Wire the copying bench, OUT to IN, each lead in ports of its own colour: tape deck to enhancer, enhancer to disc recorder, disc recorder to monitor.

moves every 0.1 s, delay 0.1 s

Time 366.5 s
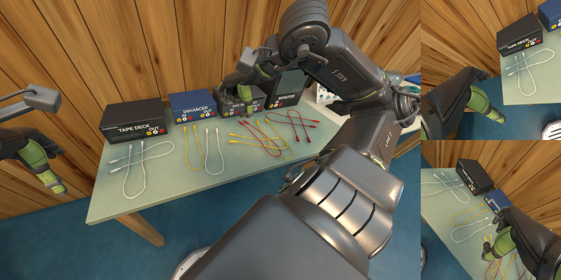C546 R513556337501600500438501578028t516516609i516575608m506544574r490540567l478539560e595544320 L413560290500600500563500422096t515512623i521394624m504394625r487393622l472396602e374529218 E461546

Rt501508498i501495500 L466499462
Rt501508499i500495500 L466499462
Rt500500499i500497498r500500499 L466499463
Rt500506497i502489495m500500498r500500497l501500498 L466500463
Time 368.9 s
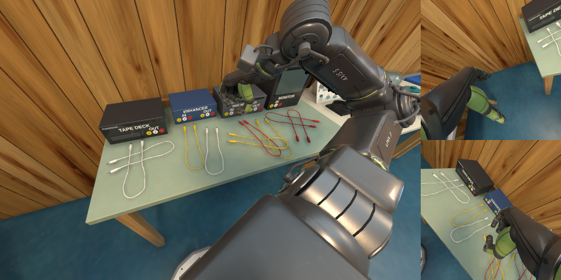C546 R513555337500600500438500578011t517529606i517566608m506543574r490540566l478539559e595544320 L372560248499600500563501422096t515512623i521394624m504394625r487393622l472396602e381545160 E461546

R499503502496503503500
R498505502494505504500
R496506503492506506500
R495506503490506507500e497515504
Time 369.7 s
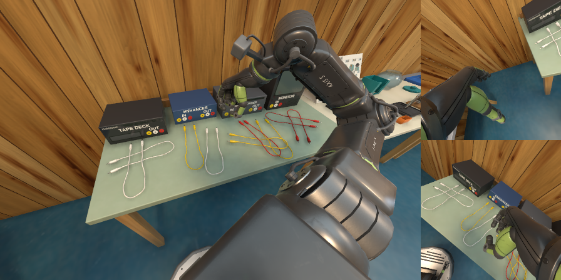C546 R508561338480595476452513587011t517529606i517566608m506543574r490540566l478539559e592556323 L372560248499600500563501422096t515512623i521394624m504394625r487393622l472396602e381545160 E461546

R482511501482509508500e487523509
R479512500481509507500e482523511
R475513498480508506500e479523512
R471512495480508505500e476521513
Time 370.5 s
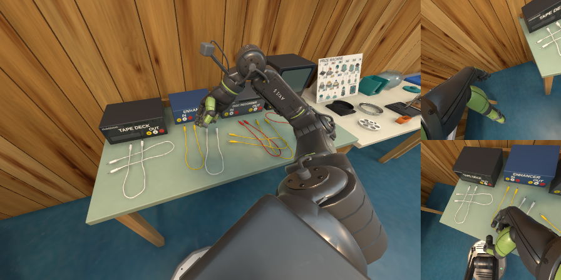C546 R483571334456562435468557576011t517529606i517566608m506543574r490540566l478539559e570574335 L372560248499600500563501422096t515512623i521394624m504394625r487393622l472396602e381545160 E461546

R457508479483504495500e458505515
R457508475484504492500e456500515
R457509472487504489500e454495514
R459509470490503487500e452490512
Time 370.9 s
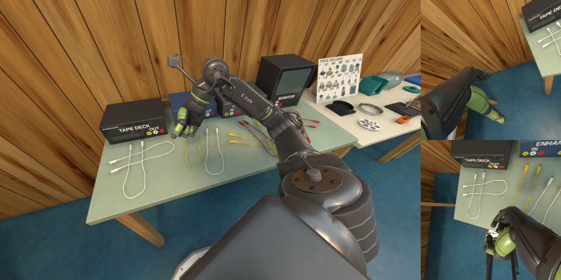C546 R463575324457548423480578560011t517529606i517566608m506543574r490540566l478539559e550574342 L372560248500600500563500422096t515512623i521394624m504394625r487393622l472396602e381545160 E461546

R462509469493504485500e452485510
R465512468496505484500e452481507
R470513469500505483500e453477504
R474514472504506483500e454473501
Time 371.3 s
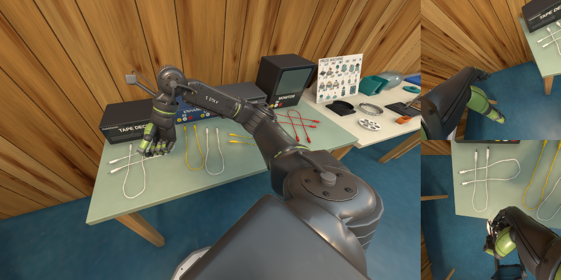C546 R447580310464550421502585553011t517529606i517566608m506543574r490540566l478539559e529566345 L372560248500600500563500422096t515512623i521394624m504394625r487393622l472396602e381545160 E461546

R478516475507508483500e456469498
R483517480510509483500e459466495
R487517487513510484500e462465492
R490516493516512486500e464466488
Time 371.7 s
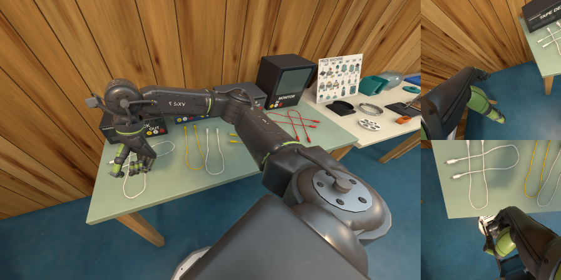C546 R437588301470568433531574560011t517529606i517566608m506543574r490540566l478539559e511552344 L372560248500600500563500422096t515512623i521394624m504394625r487393622l472396602e381545160 E461546

R493515499518513487500e469466487
R495513505519513489500e472466485
R496511511520513492500e475468483
R498506515521513494500e477468481
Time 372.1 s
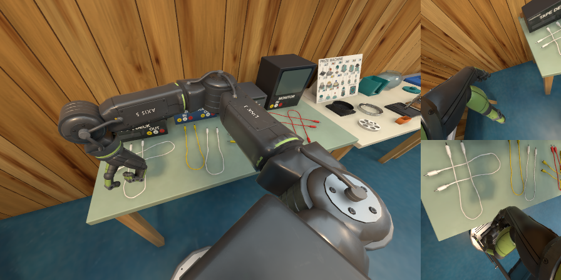C546 R434596303474588460556548568011t517529606i517566608m506543574r490540566l478539559e498537337 L372560248500600500563500422096t515512623i521394624m504394625r487393622l472396602e381545160 E461546

R499503519521513495500e479471480
R500499521521512497500e482473480
R501496522520511498500e485476481
R501494522518510499500e487478481
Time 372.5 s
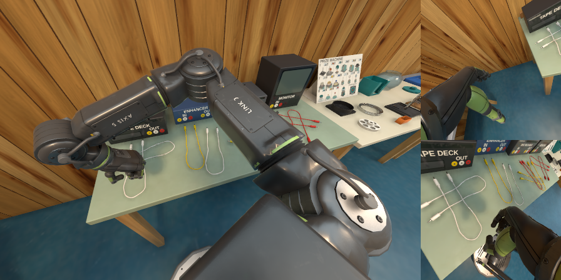C546 R433597313476597495571521567011t517529606i517566608m506543574r490540566l478539559e490525329 L373560248500600500563501422096t515512623i521394624m504394625r487393622l472396602e381545160 E461546

R501492520517509501500e489481483
R501491518515508501500e491484484
R501490516513507501500e492487486
R501491514511506501500e494491489
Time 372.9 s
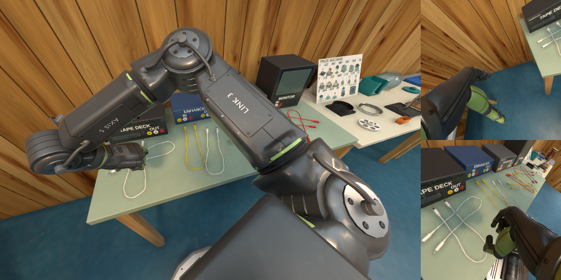C546 R433594323477595521580505560011t517529606i517566608m506543574r490540566l478539559e486518323 L373560248500600500563500422096t515512623i521394624m504394625r487393622l472396602e381545160 E461546

R501492511508504502500e496492491
R502495507505502501500e497495494
R502496503503501500500e497498496
R501498501e498500498
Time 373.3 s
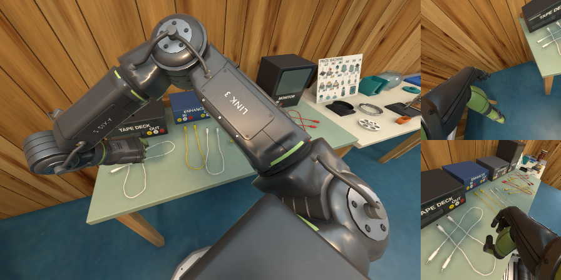C546 R433592328478592533583500556011t517529606i517566608m506543574r490540566l478539559e485515320 L373560248500600500563500422096t515512623i521394624m504394625r487393622l472396602e381545160 E461546

hold
hold
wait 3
R503499499
hold
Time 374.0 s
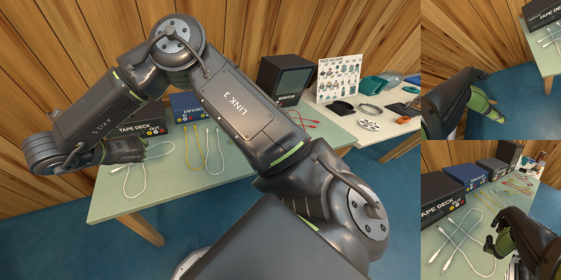C546 R434591328478592534583500556011t517529606i517566608m506543574r490540566l478539559e485515320 L373560248500600500563500422096t515512623i521394624m504394625r487393622l472396602e381545160 E461546

R502499500
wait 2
B501500499
B508499490
B519496475
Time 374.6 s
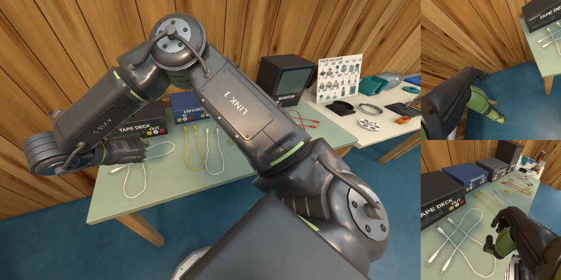C546 R434591328478591534583500556011t517529606i517566608m506543574r490540566l478539559e486515321 L372560248500600500563501422096t515512623i521394624m504394625r487393622l472396602e380545162 E461546

B531494459
B542492447
B549490439
B552489434
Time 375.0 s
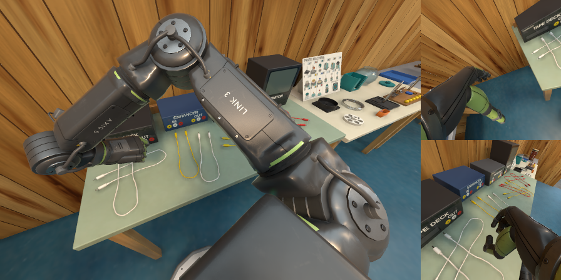C546 R434591329478591534583500556011t517529606i517566608m506543574r490540566l478539559e486515325 L372560249500600501563501422096t515512623i521394624m504394625r487393622l472396602e378545168 E461546

B551489434
B547489439
B540491448
B530494460
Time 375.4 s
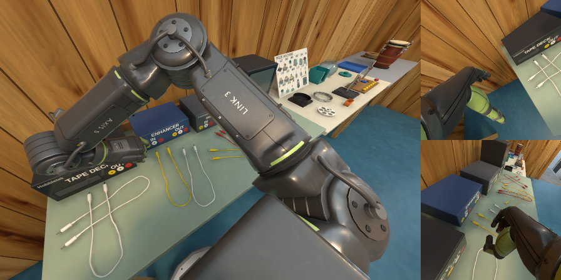C546 R434592328478592533583500556011t517529606i517566608m506543574r490540566l478539559e487515321 L373560248500600500563500422096t515512623i521394624m504394625r487393622l472396602e380544163 E461546

B519496475
hold
hold
hold
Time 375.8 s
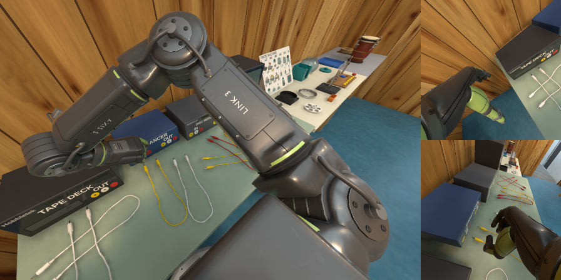C546 R434591327478592533583500556011t517529606i517566608m506543574r490540566l478539559e486514318 L373560247500600500563500422096t515512623i521394624m504394625r487393622l472396602e383545158 E461546

hold
hold
hold
hold
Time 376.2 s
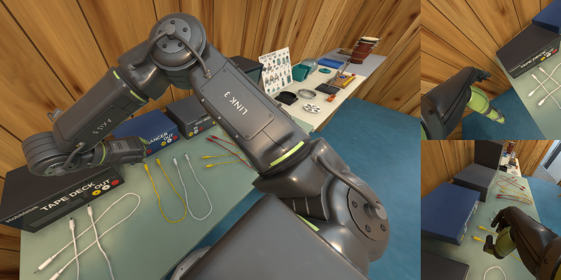C546 R434591328478592533583500556011t517529606i517566608m506543574r490540566l478539559e485515320 L373560248500600500563500422096t515512623i521394624m504394625r487393622l472396602e381545161 E461546

hold
hold
hold
E503501
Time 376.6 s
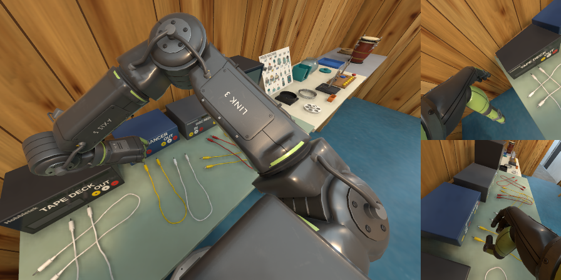C546 R434591328478592534583500556011t517529606i517566608m506543574r490540566l478539559e485515320 L373560248500600500563500422096t515512623i521394624m504394625r487393622l472396602e381545160 E461546

E521504
E551511
E583517
E607522
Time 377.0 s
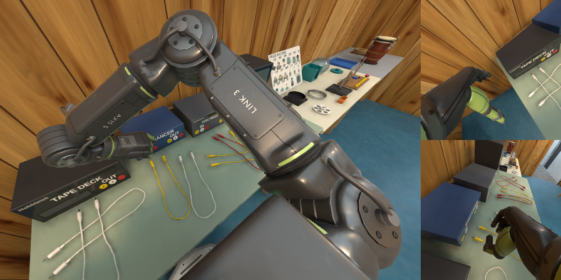C547 R447591335482592536589500545011t517529606i517566608m506543574r490540566l478539559e497514321 L376560264500600500552500415096t515512623i521394624m504394625r487393622l472396602e373544175 E468547

E613524
E602522
E573515
hold
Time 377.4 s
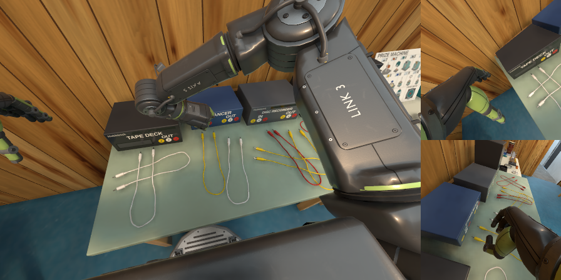C553 R499589348500592540600500500011t517529606i517566608m506543574r490540566l478539559e537513312 L403558316500600500508500400096t515512623i521394624m504394625r487393622l472396602e362542238 E495553

hold
hold
hold
hold
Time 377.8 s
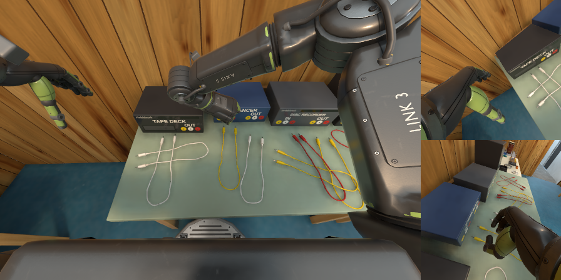C554 R510589347504592540600500491011t517529606i517566608m506543574r490540566l478539559e545512308 L411558324500600500499500400096t515512623i521394624m504394625r487393622l472396602e363542251 E500554

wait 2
R501508499e501511505
R500518499e502523510
R500528499e502534513
R499535499e499535511
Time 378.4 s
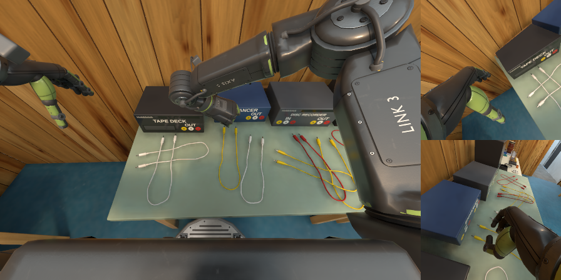C554 R509594347504592540600500491011t517529606i517566608m506543574r490540566l478539559e546521312 L411558324500600501499501400096t515512623i521394624m504394625r487393622l472396602e363542251 E500554

R499538498e498539510
R499536498e498537508
R500528498e498530505
R501520499e500525503
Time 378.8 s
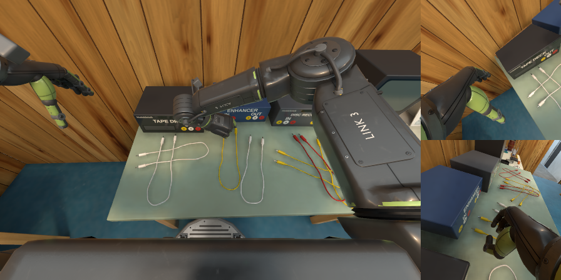C554 R508611347504592540600500491011t517529606i517566608m506543574r490540566l478539559e545537315 L411558324500600500499500400096t515512623i521394624m504394625r487393622l472396602e363542250 E500554

R501510499
R501502499501501501500
hold
R501499499500500500500
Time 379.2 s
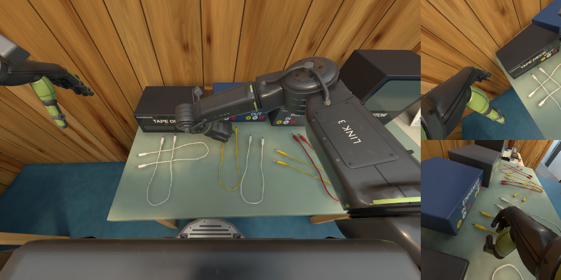C554 R508615347504591541599500490011t517529606i517566608m506543574r490540566l478539559e546540316 L411558324500600500499500400096t515512623i521394624m504394625r487393622l472396602e363542251 E500554

hold
hold
R506504503t500502499i500498499
R510510507t501506498i501494498m500500498r500500498l501500499
R510514507t500503499i500497499m500500499r500500499l501500500
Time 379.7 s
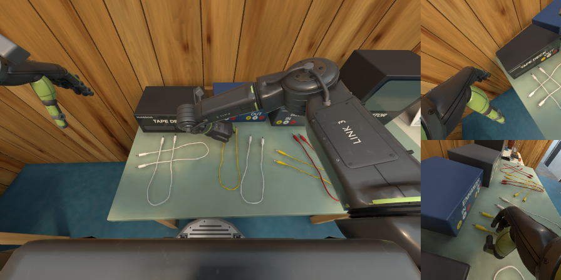C554 R510617349504591540600500490008t517531606i518564607m506543574r490540566l478539559e547541316 L411558324500600500499500400096t515512623i521394624m504394625r487393622l472396602e363542251 E500554

R508514506t501507498i501494498m500500498r500500498l500500498
R505512503t500499500i500499500m500500501r500500501l500500501
R502509500t501504499i501495499m500500499r500500498l500500499
Rt499496502i499503502m500500502r500500501l500500501
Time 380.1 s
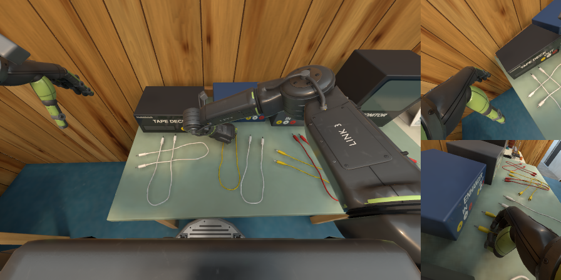C554 R512623350504591540599500490002t518534605i518560606m506543573r490540565l479539559e547545316 L411558324500600500499500400096t515512623i521394624m504394625r487393622l472396602e363542250 E500554

R501501499
hold
R501499499
hold
Rt500499500
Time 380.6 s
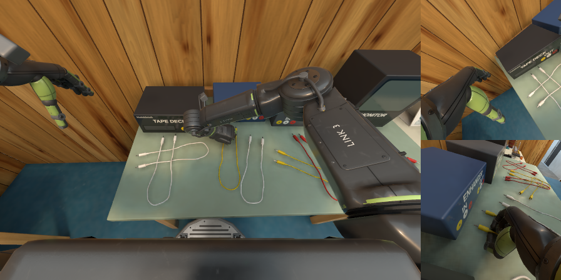C554 R512623350504591540600500490007t517531606i518563608m506543574r490540566l478539559e547545316 L411558324500600500499500400096t515512623i521394624m504394625r487393622l472396602e363542251 E500554

Ri500501500
hold
hold
R501501499
R501502499
hold
Rt500500501
hold
Ri499500501
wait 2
Rt500505501i500496501
Rt500505500i501495500
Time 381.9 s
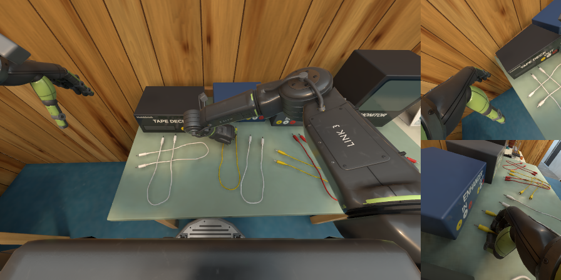C554 R512623351504591541600500490006t518532606i518562608m506543574r490540566l478539559e547545316 L411558324500600500499500400096t515512623i521394624m504394625r487393622l472396602e363542251 E500554

hold
Ri501495500
Ri500495500
Rt499496500
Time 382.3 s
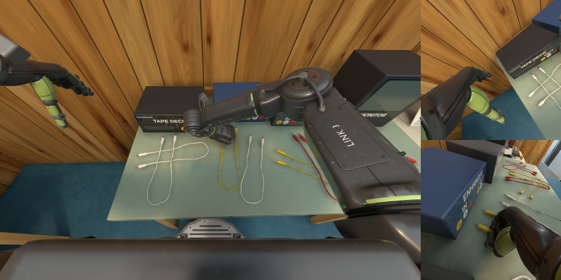C554 R512624351504591541599500490000t518536606i519556608m506543574r490540566l478539559e547545316 L411558324500600500499500400096t515512623i521394624m504394625r487393622l472396602e363542251 E500554

Ri500496500
Rt500500499i500499500
Rt500504499i500498499m500500497r500500498l501500498
Rt500506499i500497498r500500497
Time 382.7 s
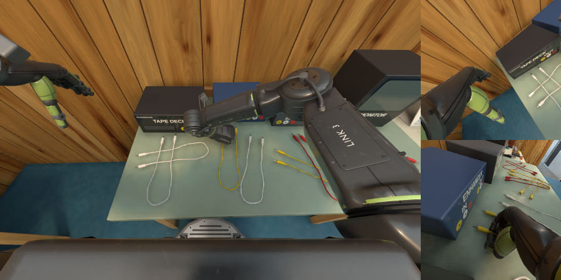C554 R513624350504591541599500490000t518535605i519554607m506543574r490540565l478539559e547545316 L411558324500600500499500400096t515512623i521394624m504394625r487393622l472396602e363542251 E500554

R500499499m500500497l501501497
R500495499t500504499m500500497r500500497
R501488499m500500497r500500497l501501498
R501480499t500502500i500498500m500500497l500500498
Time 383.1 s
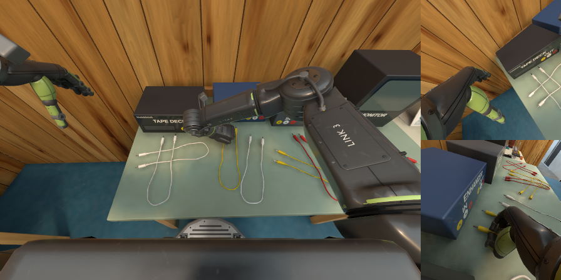C554 R512622350504591540600500490000t518537606i519553607m507543570r490540562l479540556e548544316 L411558324500600500499500400096t515512623i521394624m504394625r487393622l472396602e363542250 E500554

R500475499501500502500t500501500m500500497r500501498l500500498
R499473498502498505500m500501498
R497478498503496508500t500502499
R495490497505495511500m500500501
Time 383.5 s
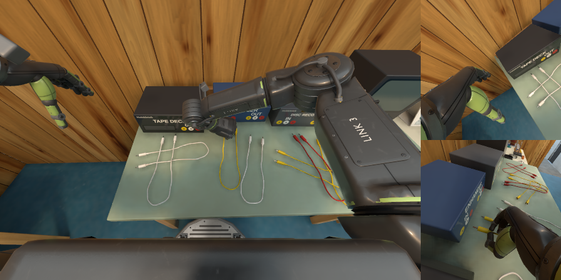C554 R511611350496590543600507493000t517536606i519553608m507544567r490541560l479540554e553537315 L411558324500600500499500400096t515512623i521394624m504394625r487393622l472396602e363542251 E500554

R494501499505495513500
R494508503504495513500
R496513507503497509500
R499516509502499505500
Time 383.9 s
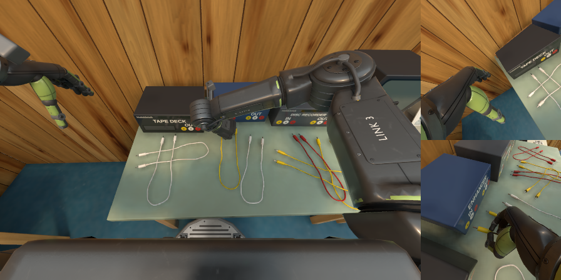C554 R507614352478585548597524501000t517536606i519553608m507544568r490541560l479540554e559538315 L411558324500600500499500400096t515512623i521394624m504394625r487393622l472396602e362542251 E500554

R500513507
R501505503
hold
R501499499
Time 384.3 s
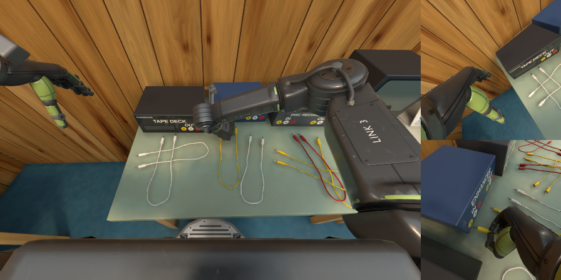C554 R507618354477584548597526501000t517536606i519553608m507544568r490541560l479540554e559541315 L411558324500600500499500400096t515512623i521394624m504394625r487393622l472396602e363542250 E500554

hold
hold
R503499501500503500500
R504499503500506500500
R503499504
